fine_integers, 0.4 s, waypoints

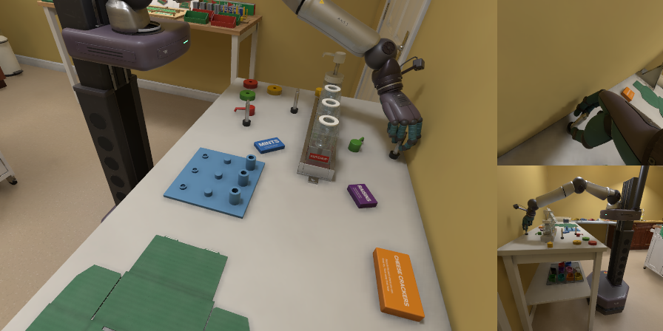R 828 -7 910, 19 0 -98, 52 -85 10, 20, tips 15 29 124, 24 65 125, 6 64 126, -10 40 66, -21 39 60. Base. Camera 582 -708 1289, -18 76 -63, 96 28 7
82795,-669,90965,29559,8438,2895,2008,1494,2932,12416,2393,6468,12524,620,6411,12553,-971,3997,6579,-2127,3898,5953,0,0,0

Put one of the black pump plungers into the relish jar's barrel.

82803,-634,90966,29559,8440,2892,761,1497,3459,12413,2393,5732,12525,618,5610,12550,-976,4028,6563,-2147,3907,5946,-16,18,0
